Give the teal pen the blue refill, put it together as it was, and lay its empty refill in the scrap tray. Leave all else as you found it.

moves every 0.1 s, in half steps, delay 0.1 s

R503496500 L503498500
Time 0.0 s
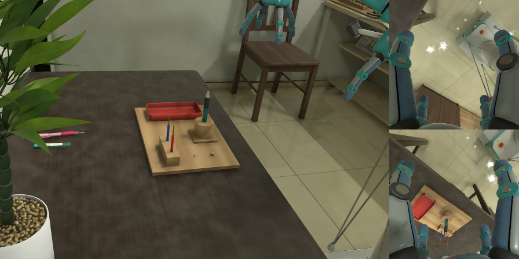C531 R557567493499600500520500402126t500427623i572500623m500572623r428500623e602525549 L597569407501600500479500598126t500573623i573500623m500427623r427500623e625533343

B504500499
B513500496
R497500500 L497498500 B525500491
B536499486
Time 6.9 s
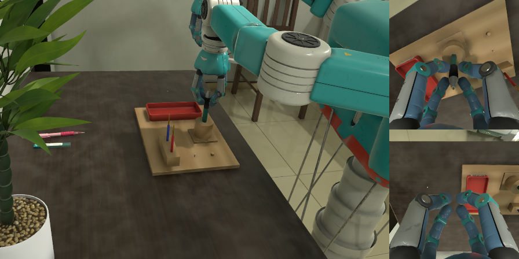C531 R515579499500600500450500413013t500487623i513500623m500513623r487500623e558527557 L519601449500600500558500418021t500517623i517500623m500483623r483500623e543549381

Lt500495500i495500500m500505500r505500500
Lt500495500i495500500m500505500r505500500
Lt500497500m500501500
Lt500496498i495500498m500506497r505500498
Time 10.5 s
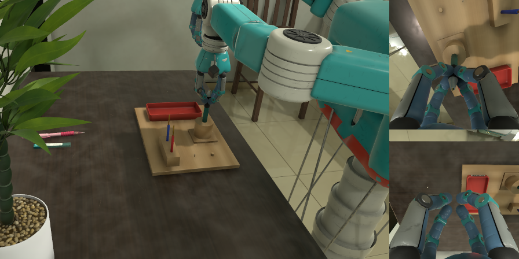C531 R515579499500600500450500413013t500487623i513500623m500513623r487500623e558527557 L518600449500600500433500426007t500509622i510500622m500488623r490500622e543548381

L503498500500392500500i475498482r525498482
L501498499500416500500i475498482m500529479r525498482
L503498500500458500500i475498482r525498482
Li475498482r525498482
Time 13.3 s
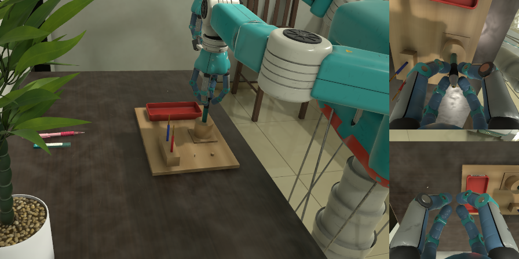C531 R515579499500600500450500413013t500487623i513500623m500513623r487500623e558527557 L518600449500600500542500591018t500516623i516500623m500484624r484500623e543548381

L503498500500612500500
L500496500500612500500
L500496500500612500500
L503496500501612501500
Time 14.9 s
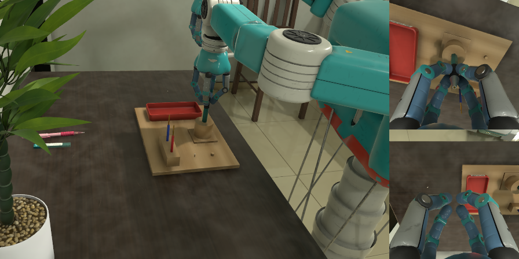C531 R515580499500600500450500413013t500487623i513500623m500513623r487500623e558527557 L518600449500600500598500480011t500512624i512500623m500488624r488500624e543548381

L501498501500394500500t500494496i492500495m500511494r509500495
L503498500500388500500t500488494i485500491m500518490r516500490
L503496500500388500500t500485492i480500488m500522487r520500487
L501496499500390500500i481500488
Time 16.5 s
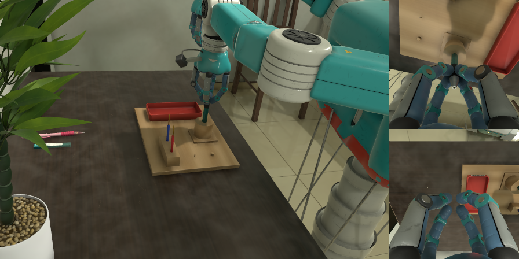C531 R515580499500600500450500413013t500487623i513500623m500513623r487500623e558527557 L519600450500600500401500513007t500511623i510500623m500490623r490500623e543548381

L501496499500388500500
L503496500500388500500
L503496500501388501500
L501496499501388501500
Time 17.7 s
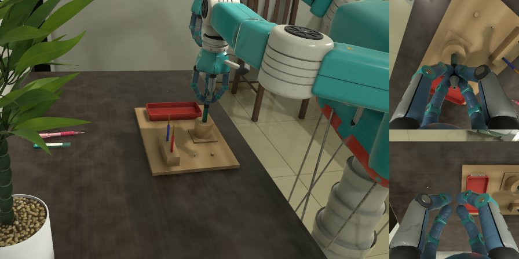C531 R515580499500600500450500413013t500487623i513500623m500513623r487500623e558527557 L518600450500600500504500400007t500510623i510500623m500490623r489500623e543547381

L503498500500526500500t500501500i501500500m500499500r499500500
L503498500500560500500t500502500i502500500m500498500r498500500
L500498500500592500500t500503499i503500499m500497499r497500499
L500498500500608500500t500503499i503500499m500497499r497500499
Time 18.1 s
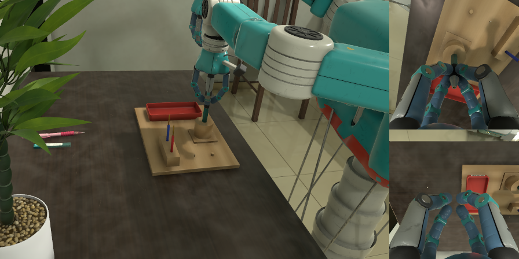C531 R515579499500600500450500413013t500487623i513500623m500513623r487500623e558527557 L519600450500600500480500402011t500512623i512500623m500488624r488500623e543547381

L503496500500612500500t500503500i503500500m500497500
L503496500500612500500m500496500
L503498500499612501500m500498500
L500498500499612501500r499500501
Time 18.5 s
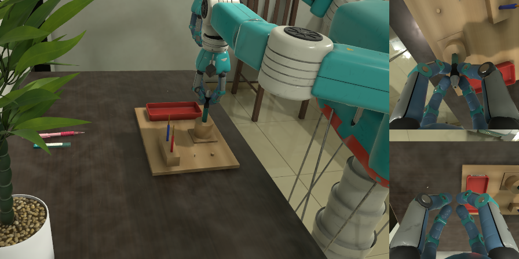C531 R515579499500600500450500413013t500487623i513500623m500513623r487500623e558527557 L519600450500600500415500447017t500515623i515500623m500485623r485500622e543547381

L500498500500612500500
L503496500500612500500i501500500
L503498500500612500500
L501496499500612500500
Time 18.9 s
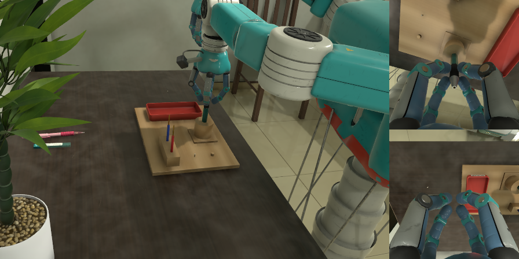C531 R515580499500600500450500413013t500487623i513500623m500513623r487500623e558527557 L519600450500600500404500527019t500516623i515500623m500484623r484500623e543547381

L501498499500612500500
L503498500500612500500e500508497
L501498501500612500500
L501496501500612500500
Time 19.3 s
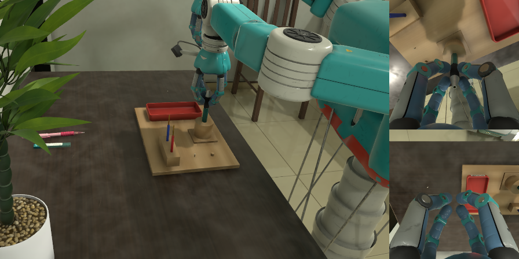C531 R515580499500600500450500413013t500487623i513500623m500513623r487500623e558527557 L519600449500600500455500589019t500516623i516500623m500484623r484500623e543548381

L503496500501612501500
L503496500500612500500
L501498499500612500500
L501496501500614500500
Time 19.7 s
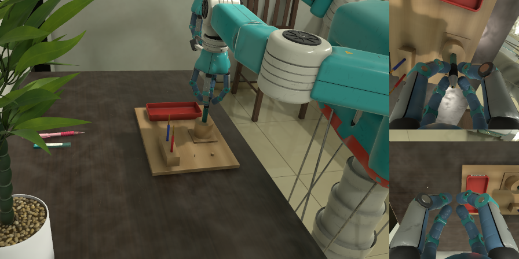C531 R515579499500600500450500413013t500487623i513500623m500513623r487500623e558527557 L519600450500600500535500594019t500516623i516500623m500484623r484500623e543548381

L501496499500614500500
L501496499499612501500
L501498501500612500500
L501498501500612500500
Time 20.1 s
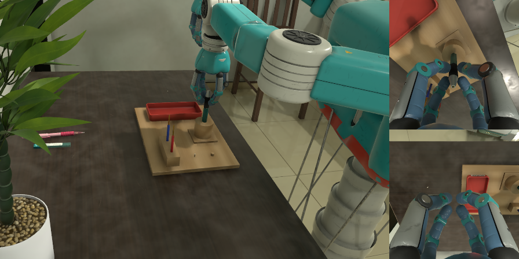C531 R515579499500600500450500413013t500487623i513500623m500513623r487500623e558527557 L519600449500600500593500537019t500516623i516500623m500484623r484500623e543548381

L503498500500604500500
L501498499500566500500
L501498499500524500500
hold
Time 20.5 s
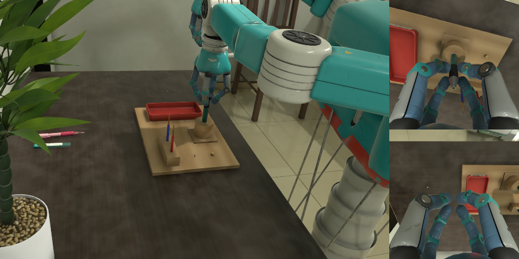C531 R515579499500600500450500413013t500487623i513500623m500513623r487500623e558527557 L519600450500600500595500469019t500516623i516500623m500484623r484500623e543548381

L501496501
hold
Lt500496500i497500500m500504500r505500500
L503498500500498500500t500495500i496500500m500505500
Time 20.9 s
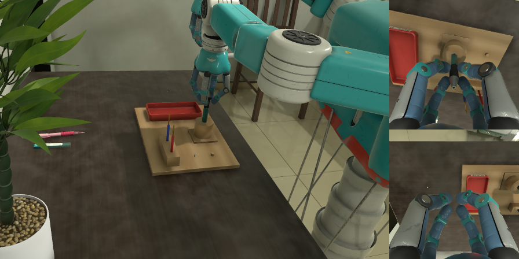C531 R515580499500600500450500413013t500487623i513500623m500513623r487500623e558527557 L518600450500600500595500468019t500516623i516500623m500484623r484500623e543548381

L503498500500492500500t500495500m500505500r506500500
L501496499500484500500t500495500i496500500m500506500r506500500
L501496499500472500500t500499500i496500500m500501499r502500499
L503498500500438500500i497500500m500501499r501500499
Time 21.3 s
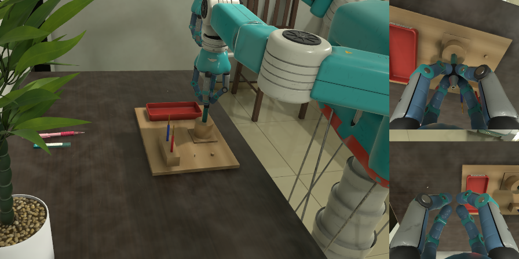C531 R515579499500600500450500413013t500487623i513500623m500513623r487500623e558527557 L519600449500600500597500476010t500511624i513500623m500488624r488500624e543548381

L501498501500406500500t500494497i493500496m500510495r510500495
L500498500500392500500t500489494i487500492m500517491r517500491
L501496499500390500500t500485491i481500488m500522487r522500486e500506497
L503496500500388500500i482500489r521500487
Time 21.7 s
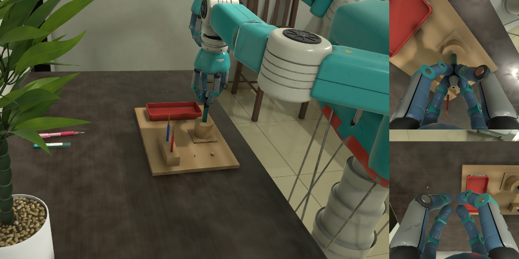C531 R515579499500600500450500413013t500487623i513500623m500513623r487500623e558527557 L518600450500600500591500542008t500510623i511500623m500489623r490500623e543548381

L501496501500388500500m500520488
L501496501500388503500t500487492r520500488
L503496500500390503500
L501496499500390500500
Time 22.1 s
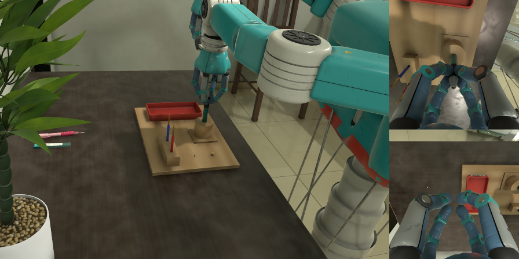C531 R515580499500600500450500413013t500487623i513500623m500513623r487500623e558527557 L519600450500600500531500595007t500510623i511500623m500489623r490500623e543548381

L501496499501388499500
L501496499500388500500
L503496500500388500500
L503496500500388500500
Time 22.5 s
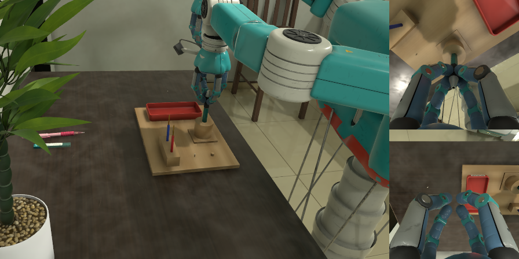C531 R515580499500600500450500413013t500487623i513500623m500513623r487500623e558527557 L518600450500600500451500587007t500510623i511500623m500489623r490500623e543548381

L501496499500388500500
L501496499500390500500e500506497
L503496500500390500500
L503496500500390500500
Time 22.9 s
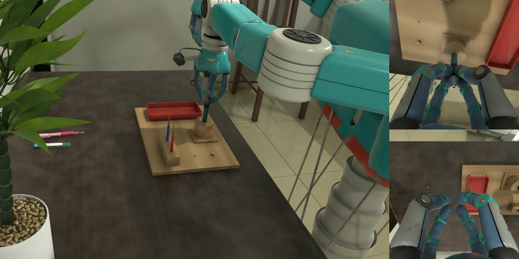C531 R515580499500600500450500413013t500487623i513500623m500513623r487500623e558527557 L518600450500600500403500523007t500510623i511500622m500489623r490500623e543548381

L503496500500388500500
L503496500500388500500
L503496500500388500500
L501496499500390500500
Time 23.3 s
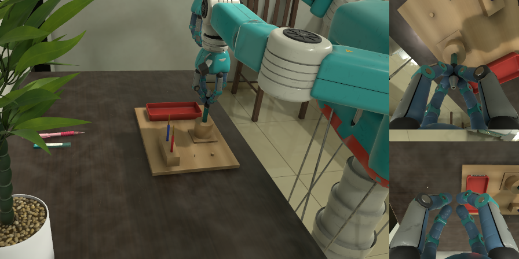C531 R515580499500600500450500413013t500487623i513500623m500513623r487500623e558527557 L519600450500600500417500444007t500510623i511500623m500489623r490500623e543548381

L501496499500390500500
L501496501500388500500
L501496501500396500500
L503498500500434500500
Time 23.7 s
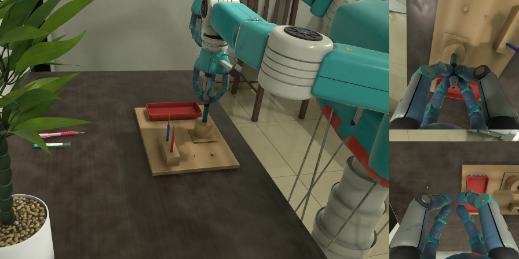C531 R515579499500600500450500413013t500487623i513500623m500513623r487500623e558527557 L518600450500600500484500401007t500510623i511500623m500489623r490500623e543547381

hold
hold
hold
L503496500500510500500t500493497i490500495m500510495r511500495
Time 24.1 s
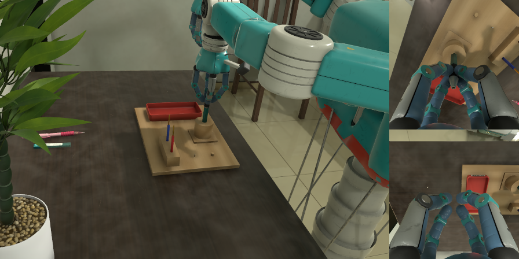C531 R515580499500600500450500413013t500487623i513500623m500513623r487500623e558527557 L518600450500600500504500400007t500510623i511500622m500489623r490500623e543547381

L503496500500526500500t500499500i499500500m500501500r501500500
L501498501500560500500t500502500i501500500m500499500r499500500
L500498500500592500500t500503500i503500500m500497500r498500500
L503498500500610500500t500504499i504500499m500497499r497500499
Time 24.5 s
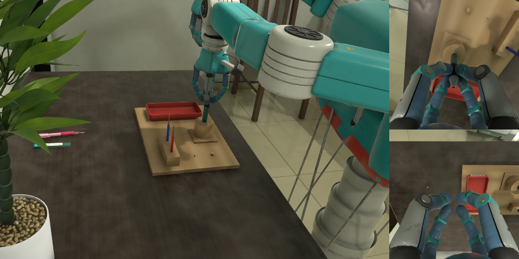C531 R515579499500600500450500413013t500487623i513500623m500513623r487500623e558527557 L518600450500600500472500404011t500512624i512500623m500488624r488500624e543547381

L503496500500612500500m500497499r497500499
L503496500500612500500i502500500
L500498500499612501500m500498500r497500500
L500498500500612503500t500501500
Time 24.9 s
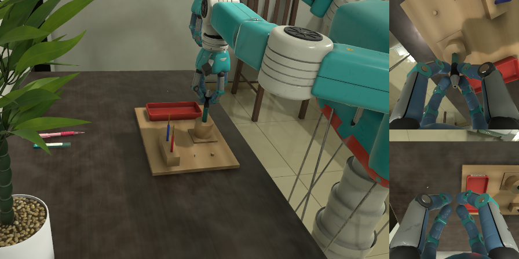C531 R515579499500600500450500413013t500487623i513500623m500513623r487500623e558527557 L519600450500600500410500456017t500515623i515500622m500485623r486500623e543547381

L501496499500612500500
L503496500500612500500
L503498500500612500500
L503498500500612500500i501500500
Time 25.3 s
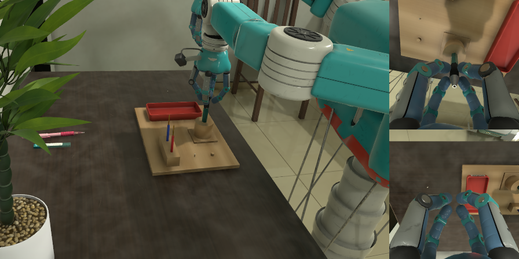C531 R515579499500600500450500413013t500487623i513500623m500513623r487500623e558527557 L519600450500600500407500536019t500516623i516500623m500484623r484500623e543547381

L501498499500612500500
L500498500500612500500
L500496500500612500500
L503496500500612500500
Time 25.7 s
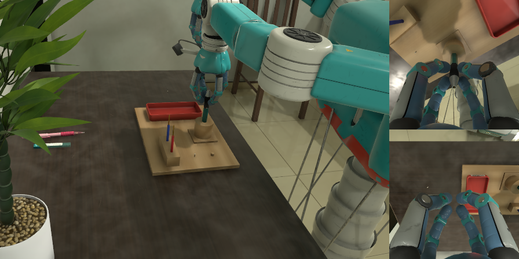C531 R515579499500600500450500413013t500487623i513500623m500513623r487500623e558527557 L518600450500600500464500593019t500516623i516500623m500484623r484500623e543548381

L503498500500612500500
L503498500501612501500
L503498500501612501500
L501496499499612501500
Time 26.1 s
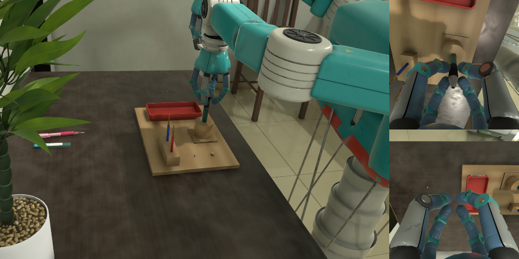C531 R515580499500600500450500413013t500487623i513500623m500513623r487500623e558527557 L519600450500600500545500589019t500516623i517500623m500484623r484500623e543548381

L500496500499612501500
L501496501500612500500
L503498500500612500500
L503498500500612500500
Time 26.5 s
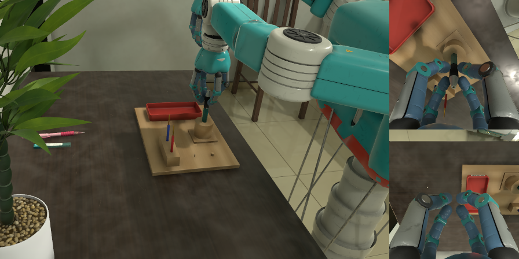C531 R515579499500600500450500413013t500487623i513500623m500513623r487500623e558527557 L519600450500600500596500528019t500516623i517500623m500484623r484500623e543548381

L501498501500606500500
L501496501500566500500
L501496499499524501500
hold
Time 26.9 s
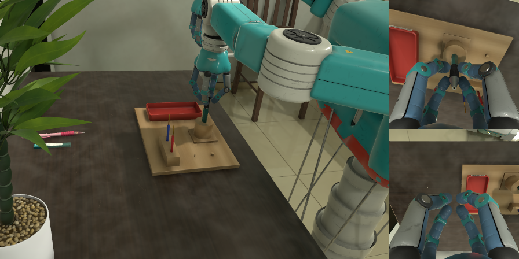C531 R515580499500600500450500413013t500487623i513500623m500513623r487500623e558527557 L519600450500600500595500468019t500516623i517500623m500484623r484500623e543548381

L503498500500500500500
Lt500497500i497500500m500504500r505500499
L501498501500496500500t500496500i496500500
L500496500500492500500m500505500r505500500
L501496499500484500500t500496500i495500500m500505500r505500500e500508497
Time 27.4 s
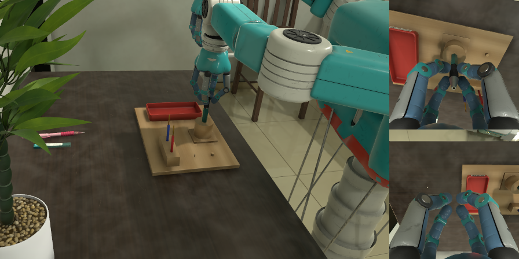C531 R515579499500600500450500413013t500487623i513500623m500513623r487500623e558527557 L519600450500600500595500468015t500514623i515500623m500486623r486500623e543548381

L501496499500472500500t500496500i495500500m500505500r505500500
L503498500500440500500t500499500m500501500r501500500
L501498501500406500500t500497498i495500497m500506496r506500496
L501498501500392500500t500492495i488500493m500514492r513500492
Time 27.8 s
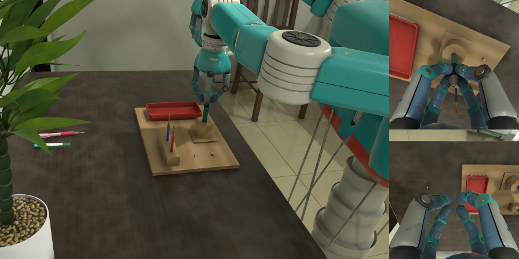C531 R515579499500600500450500413013t500487623i513500623m500513623r487500623e558527557 L519600450500600500600500493010t500512624i512500624m500488624r489500624e543549381

L503498500500390500500t500487492i482500488m500520487r520500487
L503496500500390500500m500520488
L503496500500388500500
L501496501501388501500
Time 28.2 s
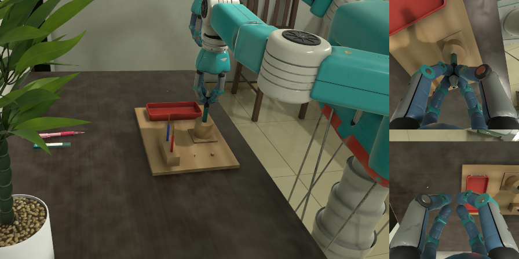C531 R515580499500600500450500413013t500487623i513500623m500513623r487500623e558527557 L519600450500600500574500568008t500510622i511500622m500489623r490500623e543548381

L503496500501388501500
L503496500500388500500
L503496500500388500500
L503496500500390500500
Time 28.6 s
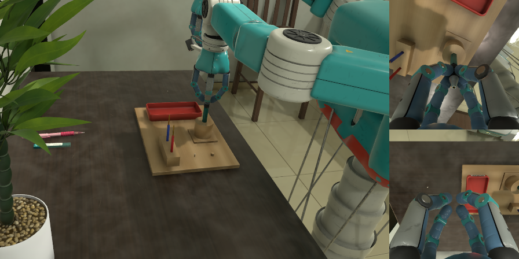C531 R515580499500600500450500413013t500487623i513500623m500513623r487500623e558527557 L519600450500600500500500600008t500510622i511500622m500490623r490500622e543548381

L501496499500388500500e500506497
L501496499500388500500
L503496500500388500500
L501496501500388500500
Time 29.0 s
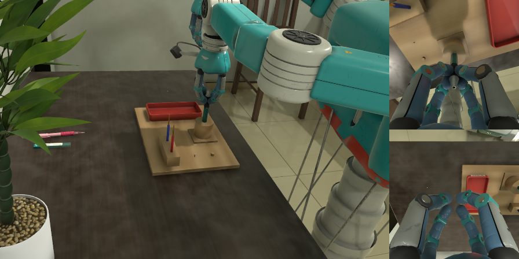C531 R515580499500600500450500413013t500487623i513500623m500513623r487500623e558527557 L519600450500600500427500568008t500511622i511500622m500490623r490500622e543548381

L501496501500388500500
L503496500500390500500
L503498500501390501500
L503498500501388501500
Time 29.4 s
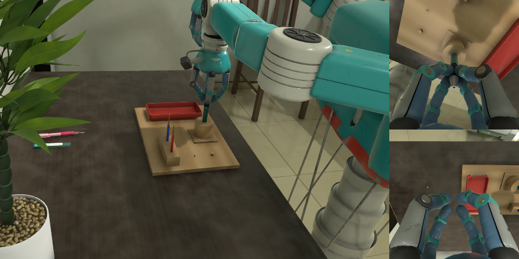C531 R515579499500600500450500413013t500487623i513500623m500513623r487500623e558527557 L518600450500600500400500493008t500511622i511500622m500490623r490500622e543548381

L501496499500388500500
L501496499500388500500
L503498500500388500500
L501498501500388500500e501506499
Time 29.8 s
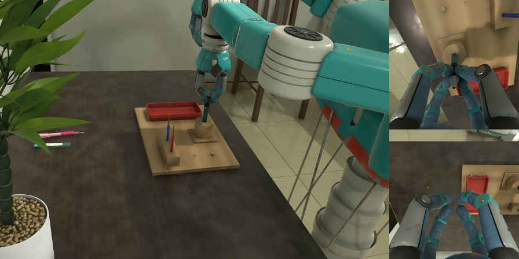C531 R515580499500600500450500413013t500487623i513500623m500513623r487500623e558527557 L519600450500600500438500422008t500510622i511500622m500490623r490500622e543547381

L501496501500396500500
L501490499500434500500
L501486499500476500500
L501488499
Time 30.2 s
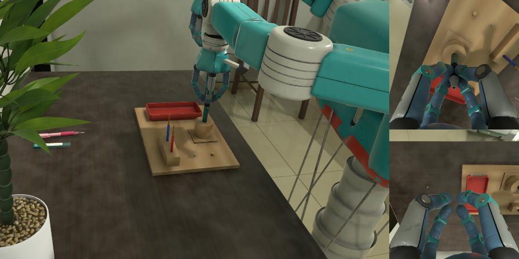C531 R515580499500600500450500413013t500487623i513500623m500513623r487500623e558527557 L519599450500600500502500400008t500510622i511500622m500490623r490500622e543547381

L501492501
hold
hold
L503478500
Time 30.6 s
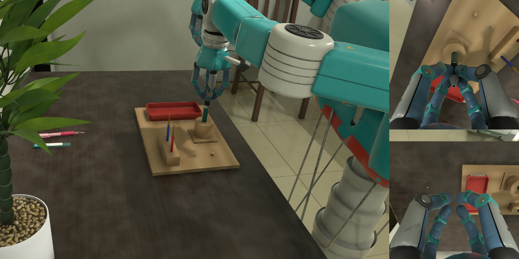C531 R515580499500600500450500413013t500487623i513500623m500513623r487500623e558527557 L518598450500600500503500400007t500511622i511500622m500490623r490500622e543546382

L503456500
L501442499
L504440493
L514448459
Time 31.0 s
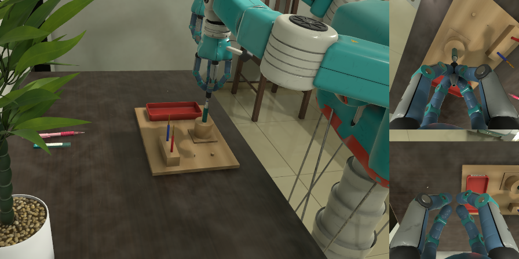C531 R515579499500600500450500413013t500487623i513500623m500513623r487500623e558527557 L519591450500600500503500400007t500511622i511500622m500490623r490500622e543542382

R501498496 L524460421
R503496475 L529476389500508500500
R504496452 L534486376500518500500e507488369
R506496422 L535496375500520500500e520484367
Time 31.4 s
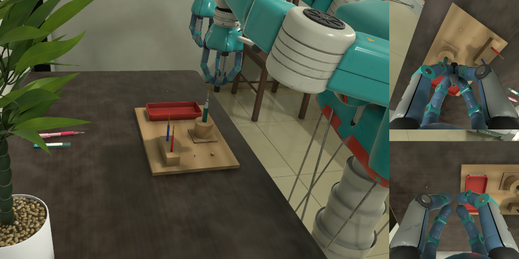C531 R515580497500600500450500413013t500487623i513500623m500513623r487500623e557527556 L523582435499600500501500400007t500511622i511500622m500490623r490500622e543538366

R506498400 L535500380499520499500
R507500386e449490418 L529502400499522499500
R507500383 L520502425499522499500
R507504386 L514504456499520499500i482501489m499518489r518501490
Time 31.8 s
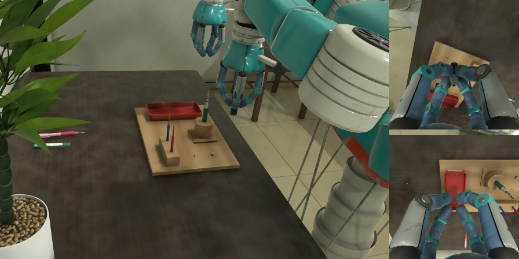C531 R516580477500600500450500413013t500487623i513500623m500513623r487500623e547526542 L529582410499600500485500401007t500511622i511500622m500490623r490500622e548536340

R506508391 L509504478499520499500
R506512411
R504514435 L501498499500504500500
R504512463e491504467
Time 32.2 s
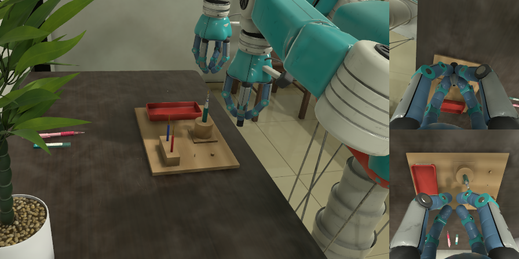C531 R517582454501600501450501413013t500487623i513500623m500513623r487500623e539526523 L531584404500600500473500404007t500511622i511500622m500490623r490500623e550538334

R502510484e497498486
Re500498497
R503500500
hold
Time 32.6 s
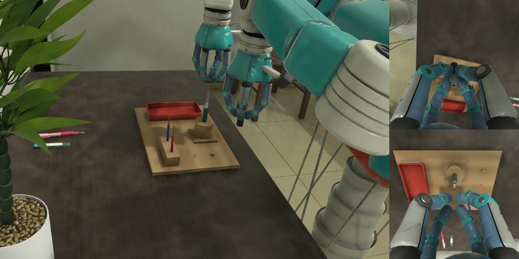C531 R518584449500600500450500413013t500487623i513500623m500513623r487500623e538527518 L531584404500600500473500404007t500511622i511500622m500490623r490500623e550538334

hold
R506516500
R510534502
R507544502 Li482501489m499518489r518501489
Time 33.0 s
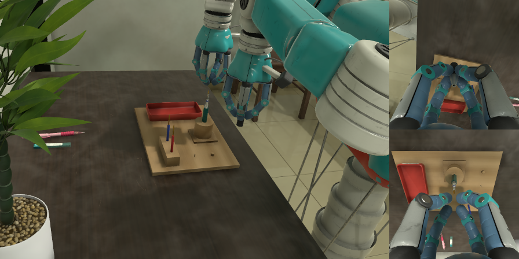C531 R518587449500600500450500413013t500487623i513500623m500513623r487500623e538527518 L531584404500600500473500404007t500511622i511500622m500490623r490500623e550538334

R504544501 Li482501489m499518489r518501489
R503532500 Li482501489m499518489r518501489
R501516501 Li482501489m499518489r518501489
Li482501489m499518489r518501489
